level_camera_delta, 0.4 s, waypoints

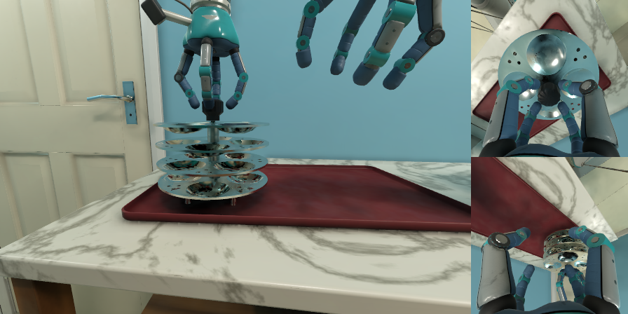R 123 -52 237, -21 93 30, -96 -26 12, 80, tips 0 -46 123, 47 0 123, 0 47 123, -46 0 123. L -37 -22 344, 0 100 0, -100 0 6, 42, tips 0 27 122, 28 0 123, 0 -28 123, -28 0 123. Base. Head 22 11. Camera 141, 0 20 98, 100 0 0

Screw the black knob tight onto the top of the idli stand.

R500500500500500500501t500500500i501500500m500500500r500500500 L501499500500501500492t500496500i494500500m500505500r506500500 B500500500
